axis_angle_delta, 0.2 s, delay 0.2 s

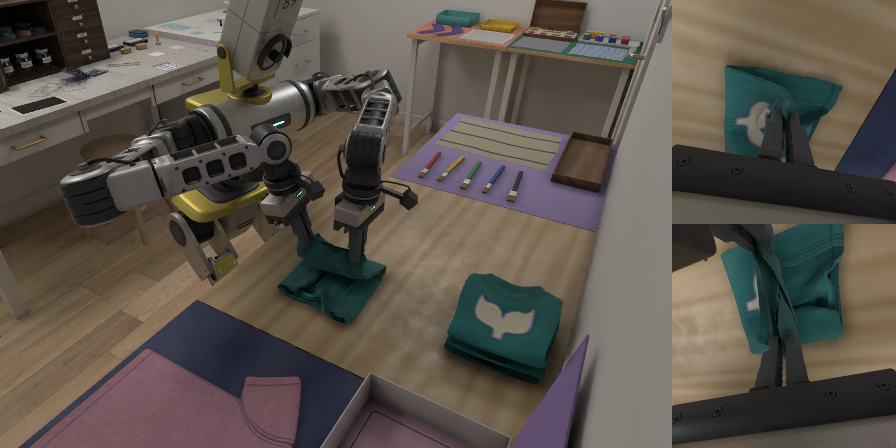R 375 -149 101, 17 21 -96, 24 -96 -17, 6. L 482 -119 101, 0 -5 -100, 23 -97 5, 6. Base. Camera 951 -683 660, -56 61 -56, 73 68 1

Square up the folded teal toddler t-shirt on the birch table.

right position: 0.1 -0.3 -0.3; rotation: 0.77 0.62 -0.15 0.2; gripper: 0.6
left position: 0.1 -0.3 -0.3; gripper: 0.6
base: 0.0 0.0 0.0
